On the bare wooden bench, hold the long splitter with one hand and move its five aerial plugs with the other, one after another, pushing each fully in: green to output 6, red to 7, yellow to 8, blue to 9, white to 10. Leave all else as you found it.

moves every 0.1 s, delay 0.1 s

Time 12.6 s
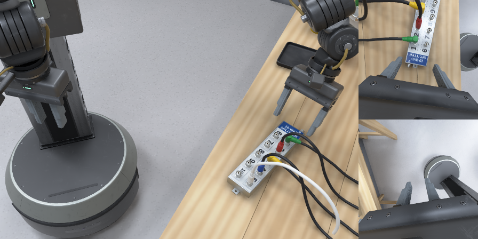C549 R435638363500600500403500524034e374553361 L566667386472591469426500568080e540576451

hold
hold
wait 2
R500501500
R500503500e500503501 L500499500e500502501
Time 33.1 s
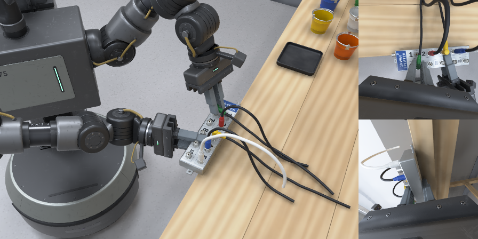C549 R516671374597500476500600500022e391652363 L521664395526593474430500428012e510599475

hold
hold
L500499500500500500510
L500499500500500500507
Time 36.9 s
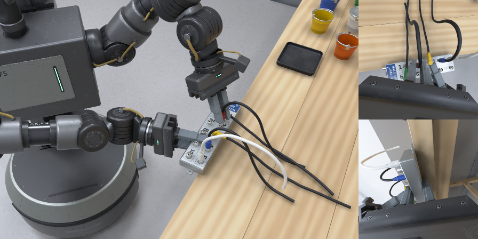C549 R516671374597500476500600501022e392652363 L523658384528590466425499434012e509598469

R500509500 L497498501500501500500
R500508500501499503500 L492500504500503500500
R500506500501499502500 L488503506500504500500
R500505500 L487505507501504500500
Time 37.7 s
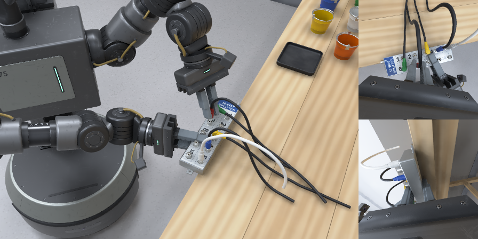C549 R516671374597500476500600501022e391652362 L517660387526590465420500440012e510598473

R500502500 L500502500
hold
hold
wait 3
L499500501
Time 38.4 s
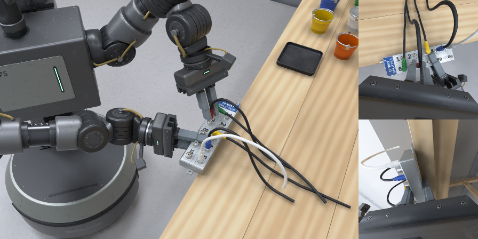C549 R516671374597500476500600501022e391652362 L517660387526590465420500440012e510599473

hold
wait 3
L499501500
L499504500
L500506500
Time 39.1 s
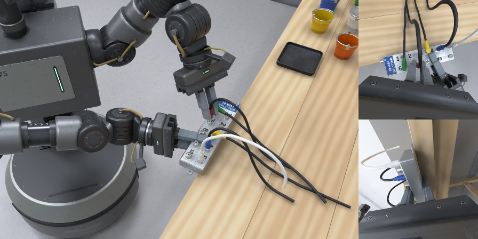C549 R516671374597500476500600501022e391652362 L516661387526590465420500439012e510599473

R500500500500500500500 L501508500501500501500
R500499500 L500510500
R500497500500500500500 L500511500502500501500
R500496500500500500500 L500512500503500502500
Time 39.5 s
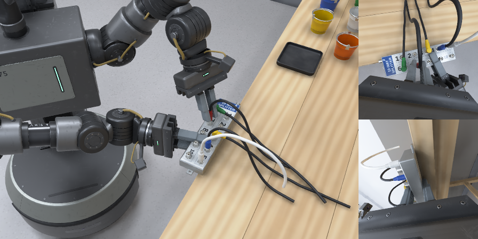C549 R516671374597499477501600500022e391652362 L517663387526590465420500439012e511599472

R500495500
R500496500 L500508500
R500498500 L500503500500501500500
R500501500501500501500 L500499501499501499500
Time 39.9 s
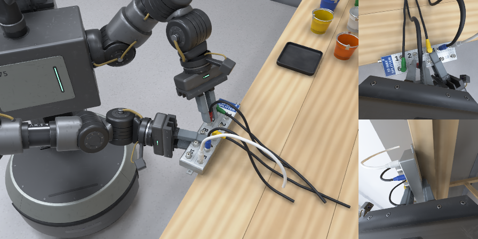C549 R516671374597500476500600500022e391652362 L517663387525591466421500439012e511599472

R500502500 L500498501499500499500
L499498500
hold
hold
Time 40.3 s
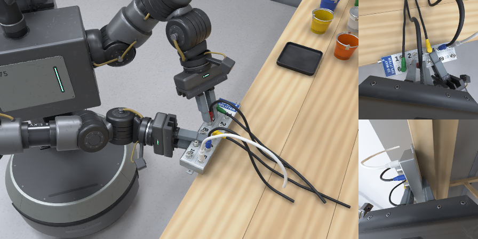C549 R516671375597500477500600501022e391652362 L517663387526590465420500439012e511599473

L499498500499500500510
L499498500499500500508
hold
hold
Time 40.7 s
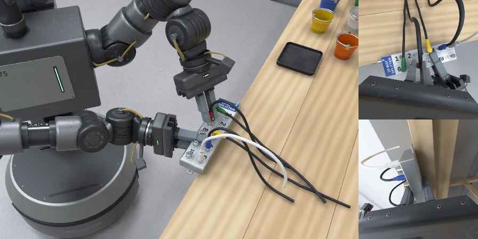C549 R516671375597500477500600501022e391652362 L517663387526590465420499439018e511599473

L499499502
L496494507
L491489513
L486488510501499500500
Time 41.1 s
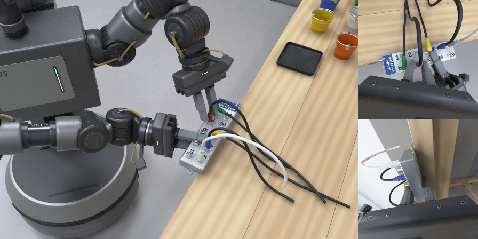C549 R516671375597500477500600500022e391652362 L515661389526590464420499440020e510599476

L484490501
L485494488
L489498478
L501501471501499501500e502501468
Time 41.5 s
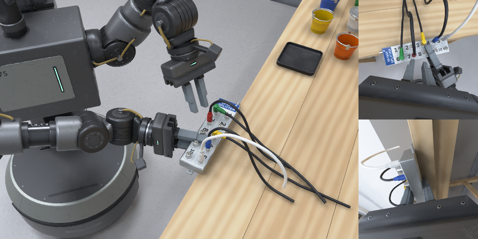C549 R516671375597500477500600500022e391652362 L509657388527590465421500439020e505594471

L514502471502497502500e508506466
R500504500501500502500 L522505478503496503500
R500506500 L521506486503496503500
R500508500502500503500 L516508495502497501500
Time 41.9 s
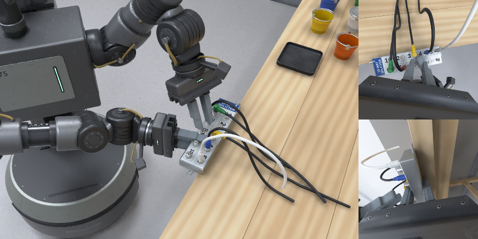C549 R516671375597500477500600501022e391652362 L515658377525592470424499435020e507596459

R500510500502500504500e500498501 L511510500501498500500
R500512500502500504500 L507511500
R500514500502500505500 L504511497
L502507496
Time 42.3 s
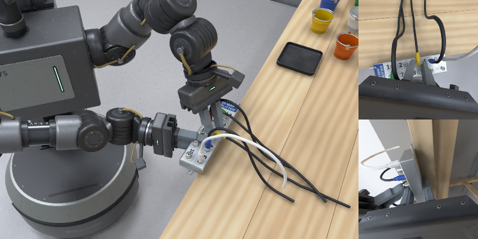C549 R516671375597500477500600501022e391652363 L519662377525593472425500433020e509598458

hold
hold
hold
hold
L502502498
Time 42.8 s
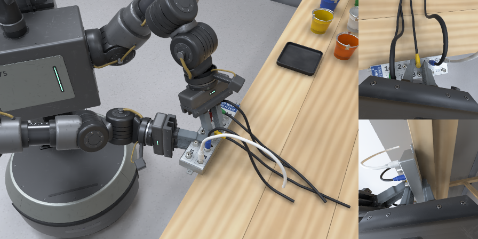C549 R516671375597500477500600501022e391652363 L519663376525593472425500433020e509598457

L503502497
hold
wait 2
L501501499500500500481
hold
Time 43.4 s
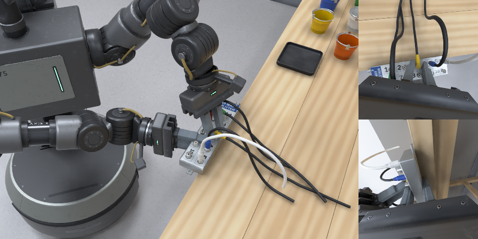C549 R516671375597500477500600501022e391652363 L519663376525593472425500433020e509599457

hold
hold
L501500499
L501497499
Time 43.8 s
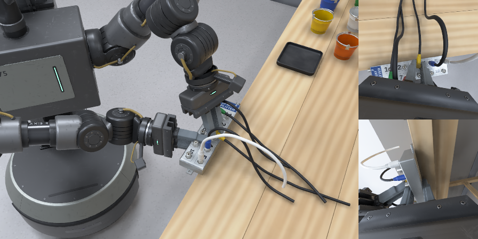C549 R516671375597500476500600501022e391652363 L519663376525593472426500433012e509599457

L501492498
L501487499
L501483499
L500482499
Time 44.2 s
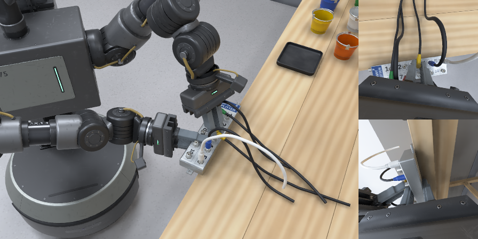C549 R516671374597500476500600501022e392652363 L519659376525593472425500433012e508597457

R500513500 L498493500500501500500
R500511500502499504500 L495500502500502501500
R500509500 L491503505500503500500
R500507500501499503500 L488504507501504500500
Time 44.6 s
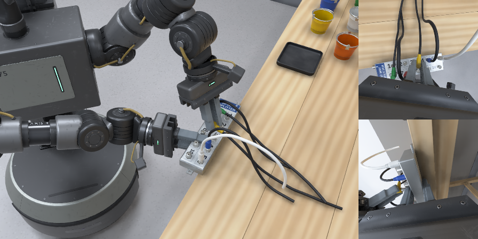C549 R516671374597501476500600501022e391652363 L517658377524592471424500435012e507596459

R500505500501499502500 L488505506501504500500
R500503500500499501500 L492507504500503501500
R500502500 L496506501
L499504500
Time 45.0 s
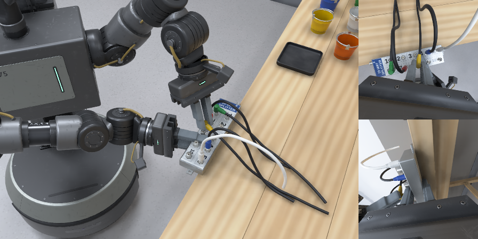C549 R516671374597500476500600501022e391652363 L513660379522593470421499439012e508597461

L499503500
hold
hold
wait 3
L499500501
